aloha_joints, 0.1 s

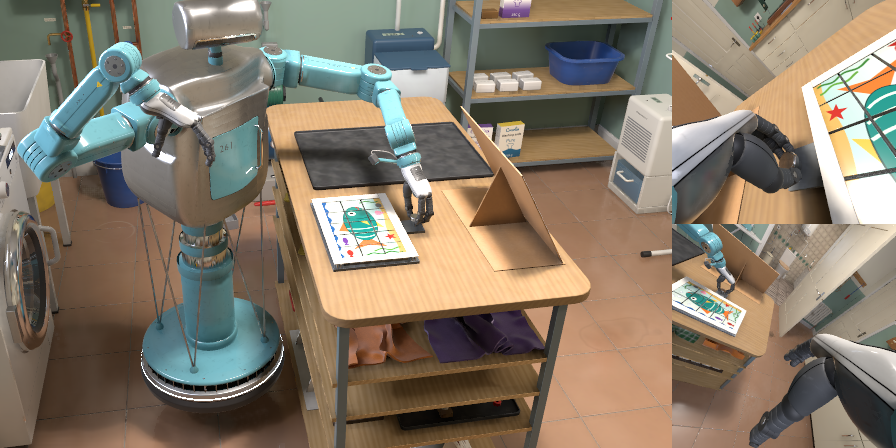R joints -2 92 65 113 110 -100 9, 360 -400 363, 0 0 -100, 92 38 0, 96, tips 15 -12 123, 21 106 124, 4 106 125. L joints 90 39 -90 89 61 -52 37, 624 166 36, 0 0 -100, -93 37 1, 22, tips 15 -28 124, 23 -64 125, 6 -65 125. Torso joints 239. Base. Camera 1394 -1398 1050, -47 72 -52, 83 56 2
[1.575, 0.686, -1.577, 1.546, 1.062, -0.900, 0.640, 0.23, 0.015, -0.028, 0.124, 0.023, -0.064, 0.125, 0.006, -0.065, 0.125, -0.036, 1.601, 1.137, 1.964, 1.924, -1.740, 0.163, 1.00, 0.015, -0.012, 0.123, 0.021, 0.106, 0.124, 0.004, 0.106, 0.125, 0.239, 0.000, 0.000, 0.000]

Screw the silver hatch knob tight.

[1.584, 0.683, -1.580, 1.400, 1.471, -0.788, -0.013, 0.08, 0.016, -0.041, 0.121, 0.023, -0.060, 0.124, 0.006, -0.058, 0.123, -0.038, 1.601, 1.135, 1.964, 1.922, -1.739, 0.162, 1.00, 0.015, -0.012, 0.123, 0.021, 0.106, 0.124, 0.004, 0.106, 0.125, 0.239, 0.000, 0.000, 0.000]
